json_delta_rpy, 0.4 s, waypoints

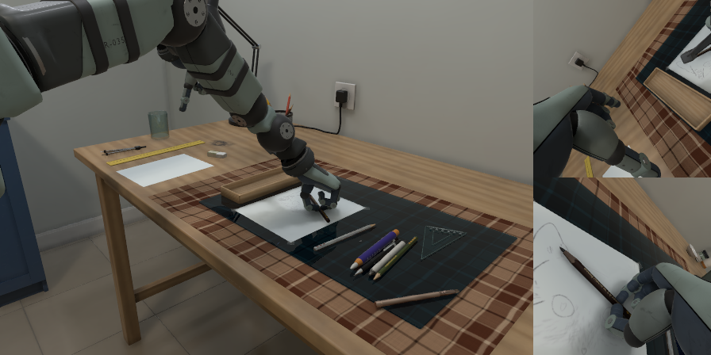R 644 -156 2, 0 0 -100, 86 -51 0, 0, tips 15 30 90, 16 45 92, 5 37 56, -8 34 51. L 529 86 205, 0 0 -100, -100 0 0, 61, tips 13 11 103, 13 -89 104, 5 -36 63, -9 -34 56. Camera 80 -659 376, 60 71 -37, 77 -64 -1

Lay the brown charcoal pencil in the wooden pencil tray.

{"right": {"position": {"x": -0.1, "y": 5.3, "z": 17.8}, "rotation": {"roll": -0.5, "pitch": -0.6, "yaw": 6.0}, "thumb": {"thumb_x": 0.7, "thumb_y": 4.4, "thumb_z": -1.9}, "index": {"index_x": 0.7, "index_y": -4.5, "index_z": -2.3}, "middle": {"middle_x": 0.0, "middle_y": 1.0, "middle_z": -0.6}, "ring": {"ring_x": 0.0, "ring_y": 1.0, "ring_z": -1.7}}, "left": {"position": {"x": 0.1, "y": 0.0, "z": 0.0}, "thumb": {"thumb_x": -0.1, "thumb_y": -0.4, "thumb_z": 0.1}, "index": {"index_x": -0.1, "index_y": -0.2, "index_z": 0.3}, "middle": {"middle_x": 0.0, "middle_y": 0.0, "middle_z": -0.1}, "ring": {"ring_x": 0.0, "ring_y": 0.4, "ring_z": 0.2}}}
